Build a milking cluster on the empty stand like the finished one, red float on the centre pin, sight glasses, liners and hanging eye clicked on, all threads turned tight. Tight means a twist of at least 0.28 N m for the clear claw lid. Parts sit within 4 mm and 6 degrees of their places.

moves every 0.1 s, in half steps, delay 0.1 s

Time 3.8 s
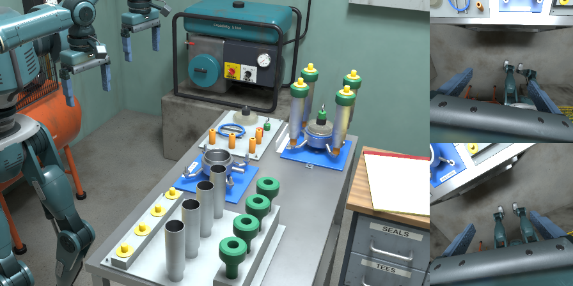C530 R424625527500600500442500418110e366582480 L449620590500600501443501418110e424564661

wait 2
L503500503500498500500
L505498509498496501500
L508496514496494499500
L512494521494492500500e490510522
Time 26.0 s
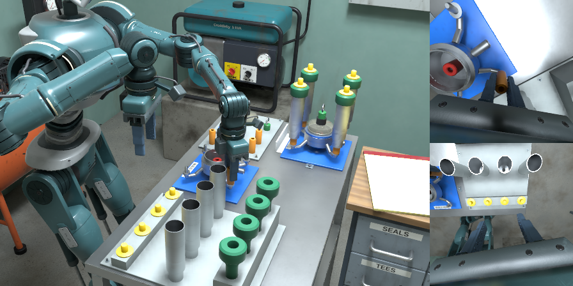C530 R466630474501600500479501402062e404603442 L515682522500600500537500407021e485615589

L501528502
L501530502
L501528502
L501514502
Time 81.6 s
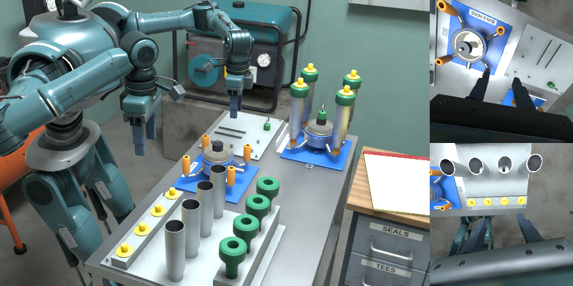C530 R466630474501600500479501402062e404604442 L519654566500600500525500597046e497601638

L523510537500464500500
L522510539500462500500
L522512539500462500500
L521512538500462500500
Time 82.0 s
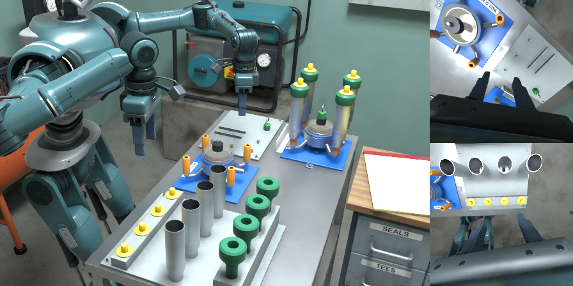C530 R466630474501600500479501402062e404604442 L524656575500600500495500600046e496602644

L523514537500462500500
L523514537500462500500e495504524
L524516539500462500500e494498523
L523514537500462500500e494502523
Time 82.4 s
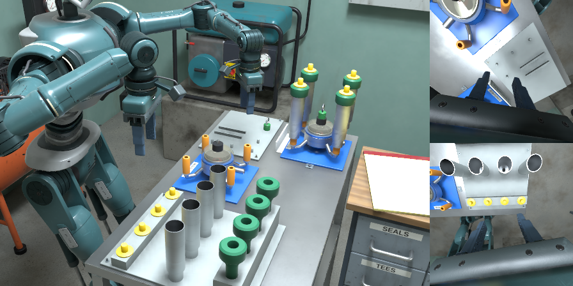C530 R466630474501600500479501402062e404604442 L529659582500600500468500595046e495604649

L521516538500462500500e495506520
L521518538500462500500
L522518539500462500500
L524518539500462500500
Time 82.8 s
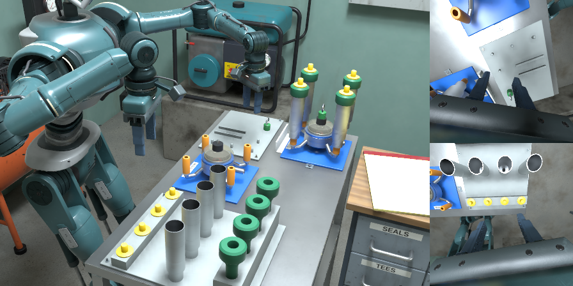C530 R466630474501600500479501402062e404604442 L534662590500600500443500582046e494604654

L523520537500462500500
L521520538500462500500
L521520538500462500500
L521520538500462500500
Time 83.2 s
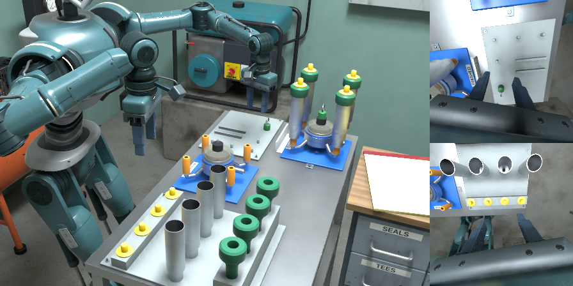C530 R466630474501600500479501402062e404604442 L538666598500600500423500563046e493607657

L523520537500462500500
L524522539500462500500
L522524539500462500500e495504512
L521524538500464500500
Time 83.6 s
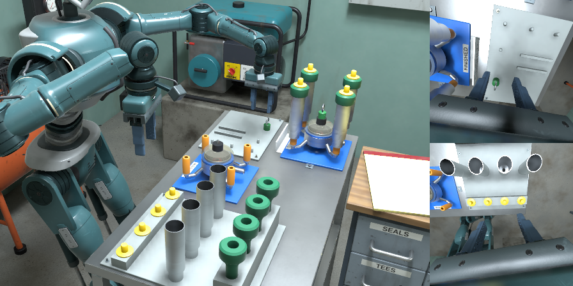C530 R466630474501600500479501402062e404604442 L543670606500600500408500540046e492609660

L523522537500462500500
L521524538500462500500
L521524538500464500500
L518524532502468499500
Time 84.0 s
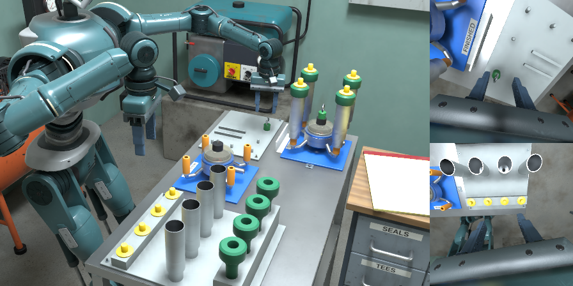C530 R466630474501600500479501402062e404604442 L548675614500600499401500513046e491611662

L515518523502476499500
L508514512500486500500
L504506505
L501502502
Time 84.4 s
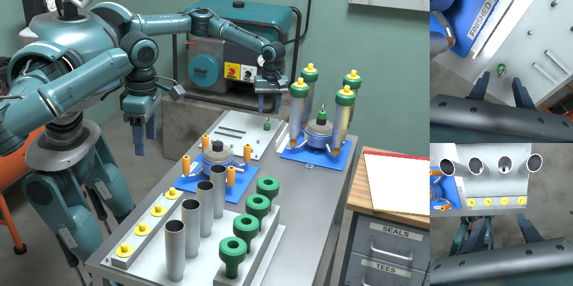C530 R466630474501600500479501402062e404604442 L551680619500600500400500495046e491613662

hold
hold
L499516498
L497532497
L498550499
